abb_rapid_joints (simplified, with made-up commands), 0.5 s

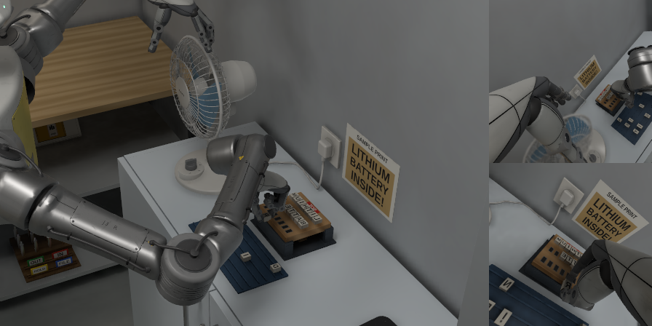R joints 60 37 -52 97 -136 76 -134, 636 -23 892, -1 0 -100, 95 32 -1, 5, tips 16 35 134, 17 65 135, 7 48 69, -11 45 61. L joints 103 68 -52 119 -89 101 -107, 465 144 1248, 0 0 -100, -100 0 0, 104, tips 9 10 133, 25 -112 135, 6 -113 135, -11 -113 131. Torso joints 698. Base. Camera 355 -1420 1990, 13 82 -56, 99 -16 1
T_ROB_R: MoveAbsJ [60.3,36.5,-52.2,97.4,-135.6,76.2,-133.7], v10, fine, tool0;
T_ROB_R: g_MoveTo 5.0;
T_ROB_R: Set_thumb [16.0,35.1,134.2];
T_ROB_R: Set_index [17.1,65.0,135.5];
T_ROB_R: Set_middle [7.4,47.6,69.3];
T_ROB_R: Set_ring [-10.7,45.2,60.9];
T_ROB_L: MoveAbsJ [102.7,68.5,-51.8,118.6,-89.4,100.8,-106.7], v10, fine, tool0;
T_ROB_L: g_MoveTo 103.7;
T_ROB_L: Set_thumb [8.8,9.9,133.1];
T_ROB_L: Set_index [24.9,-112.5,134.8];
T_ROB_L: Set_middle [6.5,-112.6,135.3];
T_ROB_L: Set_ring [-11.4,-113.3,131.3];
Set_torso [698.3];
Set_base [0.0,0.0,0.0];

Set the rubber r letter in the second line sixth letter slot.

T_ROB_R: MoveAbsJ [65.4,25.8,-52.7,80.3,-137.5,72.2,-138.0], v200, fine, tool0;
T_ROB_R: g_MoveTo 0.0;
T_ROB_R: Set_thumb [17.8,53.3,128.4];
T_ROB_R: Set_index [19.8,48.0,129.5];
T_ROB_R: Set_middle [7.4,48.5,67.3];
T_ROB_R: Set_ring [-10.7,46.2,59.9];
T_ROB_L: MoveAbsJ [102.7,68.5,-51.7,118.7,-89.4,100.8,-106.7], v10, fine, tool0;
Set_base [0.1,0.0,0.0];
